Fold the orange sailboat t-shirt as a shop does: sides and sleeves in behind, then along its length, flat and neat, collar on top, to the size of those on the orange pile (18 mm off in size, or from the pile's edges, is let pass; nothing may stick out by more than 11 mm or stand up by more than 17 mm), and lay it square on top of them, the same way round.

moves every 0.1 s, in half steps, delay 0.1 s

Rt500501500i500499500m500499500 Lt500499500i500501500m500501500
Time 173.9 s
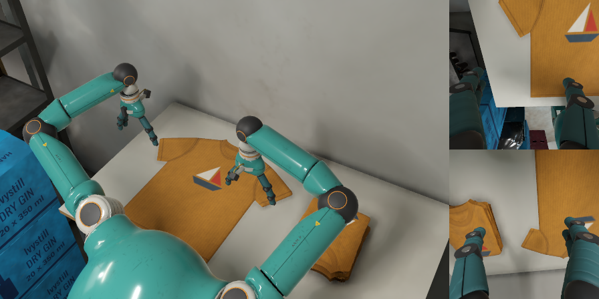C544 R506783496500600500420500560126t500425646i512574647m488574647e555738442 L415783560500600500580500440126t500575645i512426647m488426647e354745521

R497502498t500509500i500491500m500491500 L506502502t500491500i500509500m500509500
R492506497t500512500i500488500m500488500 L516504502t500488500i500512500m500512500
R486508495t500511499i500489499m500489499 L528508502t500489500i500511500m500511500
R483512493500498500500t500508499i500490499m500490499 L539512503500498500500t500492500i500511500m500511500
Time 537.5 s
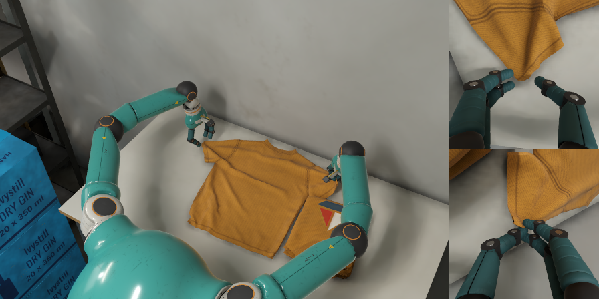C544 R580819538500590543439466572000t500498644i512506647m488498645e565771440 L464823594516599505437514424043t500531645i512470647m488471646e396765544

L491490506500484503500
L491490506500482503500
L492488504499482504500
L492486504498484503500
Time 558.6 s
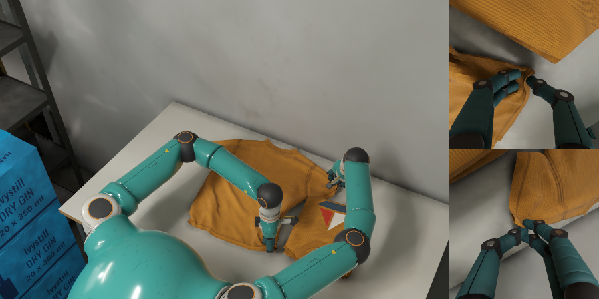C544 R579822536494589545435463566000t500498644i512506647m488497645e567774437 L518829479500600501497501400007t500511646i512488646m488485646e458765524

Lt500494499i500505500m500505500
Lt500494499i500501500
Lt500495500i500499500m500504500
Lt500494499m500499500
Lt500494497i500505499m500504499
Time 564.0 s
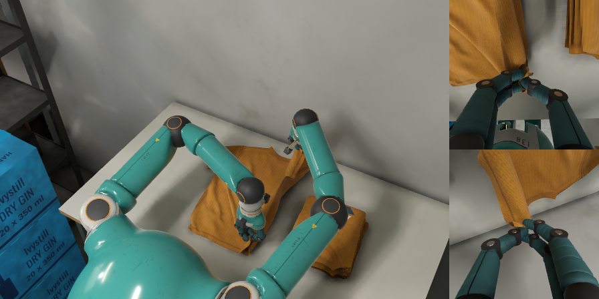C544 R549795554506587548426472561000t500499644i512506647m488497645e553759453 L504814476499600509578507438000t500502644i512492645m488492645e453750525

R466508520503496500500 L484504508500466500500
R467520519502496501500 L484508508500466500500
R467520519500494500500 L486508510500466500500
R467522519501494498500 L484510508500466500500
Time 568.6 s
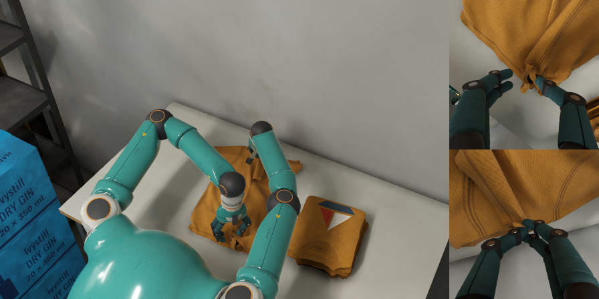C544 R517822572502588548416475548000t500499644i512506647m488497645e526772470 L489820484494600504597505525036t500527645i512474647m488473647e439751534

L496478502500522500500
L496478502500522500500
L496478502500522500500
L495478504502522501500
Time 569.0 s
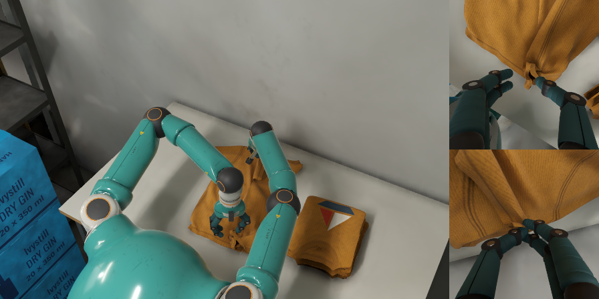C544 R517822572502588548416475548000t500499644i512506647m488497645e526772470 L488815484494600505600505508036t500527645i512474647m488473647e438749534

L495478504502526501500e491480499
L495478504502528501500e491482499
L495476507502530501500
L497476510503534500500
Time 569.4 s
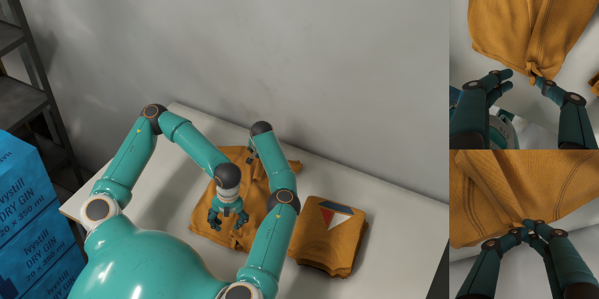C544 R517822572502588548416475548000t500499644i512506647m488497645e526772470 L487810485495600507599506488036t500527645i512474647m488473647e436746534

L498474513501536498500
L497474515501536498500
L496474517502534501500
L497474518502534501500
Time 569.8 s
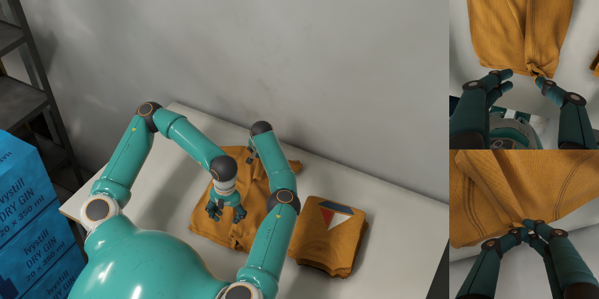C544 R517822572502588548416475548000t500499644i512506647m488497645e526772470 L486805488498600509593505462036t500527645i512474647m488473647e433745535

L498474520503536500500
L498476520503536500500
L498478520503534500500
L498476523503534500500
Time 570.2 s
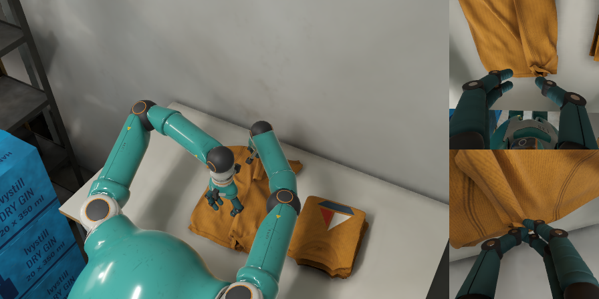C544 R517822572502588548416475548000t500499644i512506647m488497645e526772470 L486799492501599511579506439036t500527645i512474647m488473647e430744536

L498478523502536501500
L497480522502536501500
L497482522503536500500e477496505
L498484520501536498500e477498505
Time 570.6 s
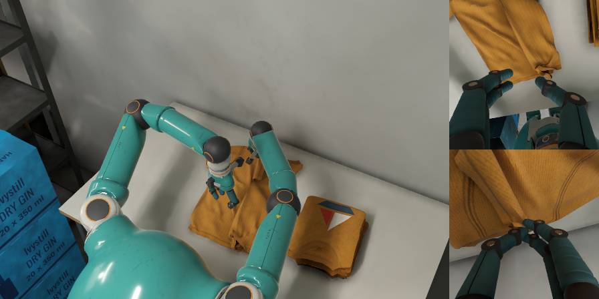C544 R517822572502588548416475548000t500499644i512506647m488497645e526772470 L485795497503599511560507421036t500527645i512474647m488473647e425744537

L496484519501536498500e477500505
L495486521501536498500
L497486522502538497500
L497488522501538496500
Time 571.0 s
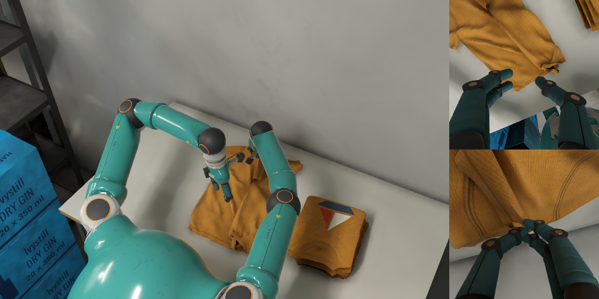C544 R517822572502588548416475548000t500499644i512506647m488497645e526772470 L485791502508599510536507407036t500527645i512474647m488473647e420744538

L497488522500538497500
L495488524501538498500
L495490524501538498500
L495490524500536497500
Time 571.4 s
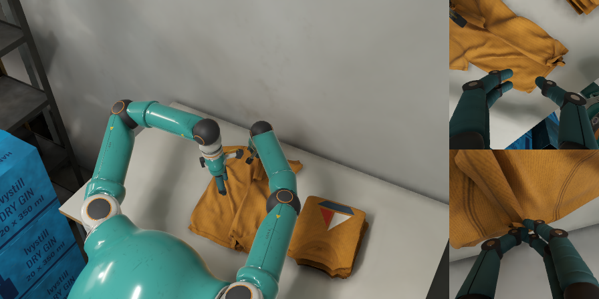C544 R517822572502588548416475548000t500499644i512506647m488497645e526772470 L484789507513599508508507401036t500527645i512474647m488473647e414746540

L495490524500536497500
L495492524501538498500
L497494522501534498500
L496494519500530497500
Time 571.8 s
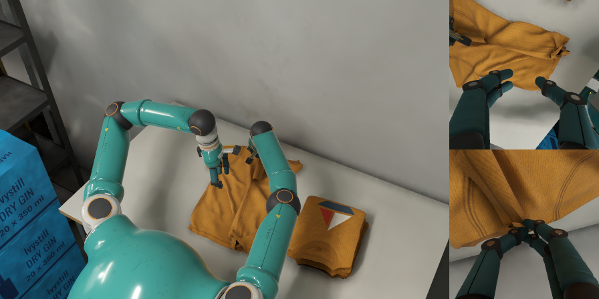C544 R517822572502588548416475548000t500499644i512506647m488497645e526772470 L483786512517599503478507403036t500527645i512474647m488473647e408749541

L497496515500522497500
L497498510501516498500e488496499
Le497494498
hold
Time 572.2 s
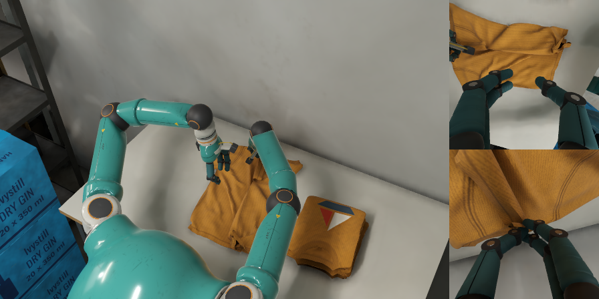C544 R517822572502588548416475548000t500499644i512506647m488497645e526772470 L483786515518598501466507406036t500527645i512474647m488473647e405750542

hold
L502500501500500500500
L500500500
hold
hold
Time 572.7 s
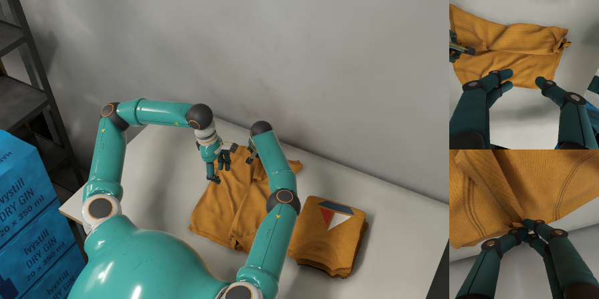C544 R517822572502588548416475548000t500499644i512506647m488497645e526772470 L483786515518598501466507406036t500527645i512474647m488473647e405750542

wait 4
L504506501t500495500i500505500m500506500
L508514499502502501500
L513524495500504503500t500495500i500506500m500506500
L517530493500504503500t500495500i500506500m500506500
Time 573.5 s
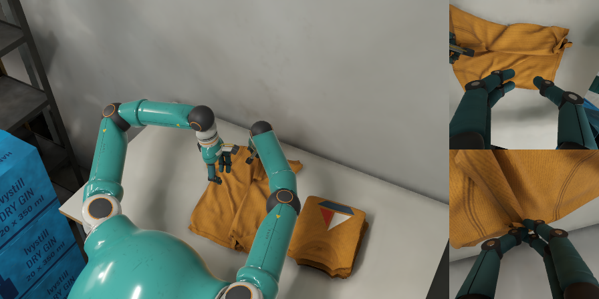C544 R517822572502588548416475548000t500499644i512506647m488497645e526772470 L484788514518598501465508406028t500523645i512478647m488478647e406750542

L522538493500504503500t500495500i500506500m500506500
L523542492502504504500t500495500i500506500m500506500
L524546490502504504500t500495500i500506500m500506500
L524546490502504504500t500495500i500506500m500506500
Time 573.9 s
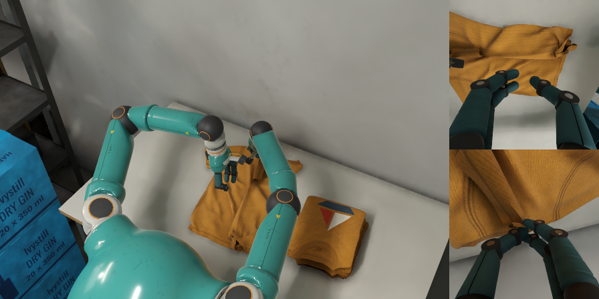C544 R517822572502588548416476548000t500499644i512506647m488497645e526772470 L488796513515599502462507408016t500517645i512485647m488485647e412754542

L521546491501504506500t500495500
L520546489501504506500t500497499i500503499m500503499
L521546488502506504500t500491496i500508497m500508497
L519548487502506504500t500499500i500501500m500501500e527516497
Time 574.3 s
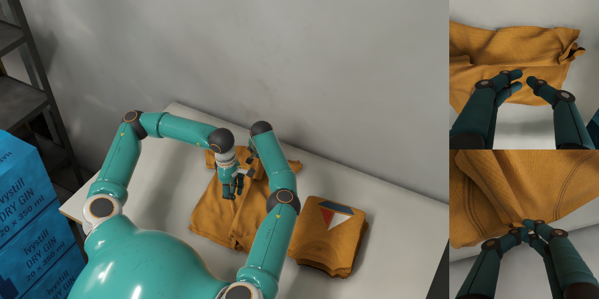C544 R517822572502588548416476548000t500499644i512506647m488497645e526772470 L494808510511599502458507409002t500510644i512491646m488491646e421760542

L518550486501506506500
L518550486503508507500m500497501
L516550487503508507500
L514546488501508506500
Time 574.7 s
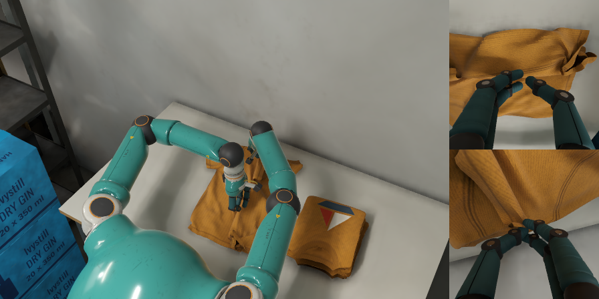C544 R517822572502588548416476548000t500499644i512506647m488497645e526772470 L497817507507600503454506411003t500511645i512491647m488491647e426763541

L509540484502506504500
L506532485502504504500
L498524482
L493518483
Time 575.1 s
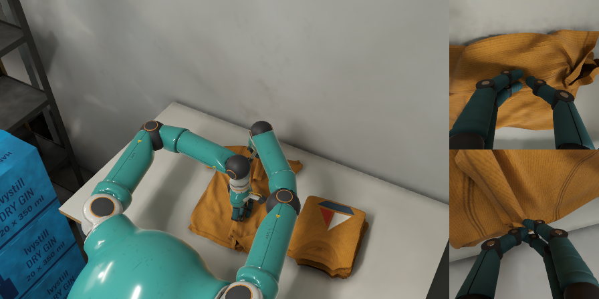C544 R517822572502588548416475548000t500499644i512506647m488497645e526772470 L498826504503600504450505413004t500511645i512491647m488490647e432768539

L492512484
L492506487
L495502489502500501500
L496500492
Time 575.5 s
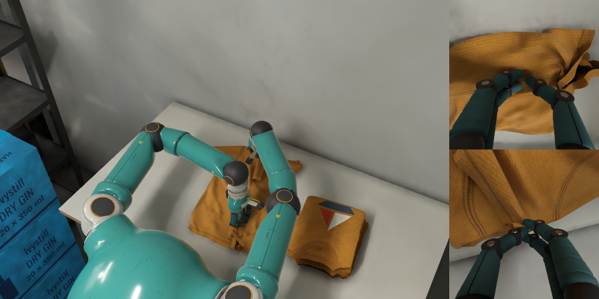C544 R517822572502588548416475548000t500499644i512506647m488497645e526772470 L497828501503600504450505413004t500511645i512491647m488490647e432769539

L494500491
L492500487
L490500486
L490500483t500500501
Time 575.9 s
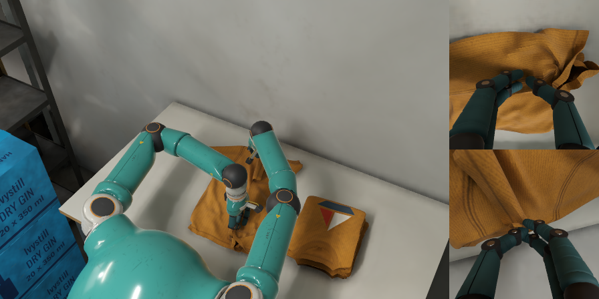C544 R517822572502588548416475548000t500499644i512506647m488497645e526772470 L495828498503600505450506413004t500511645i512491647m488490647e433769539

L488500482
L486502478
L485502477
L485500480
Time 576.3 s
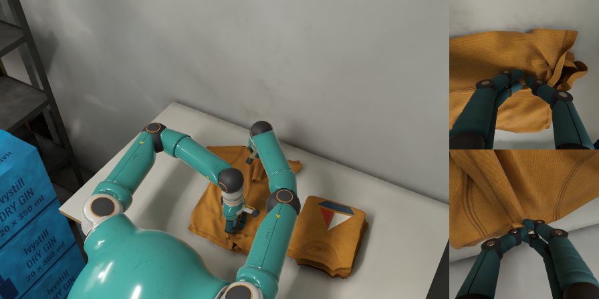C544 R517822572502588548416475548000t500499644i512506647m488497645e526772470 L493828494503600505450506413002t500510645i512491647m488490647e433769539

L485500480t500502500
L486500478
L487502481t500503500
L487502481t500501500e503494500
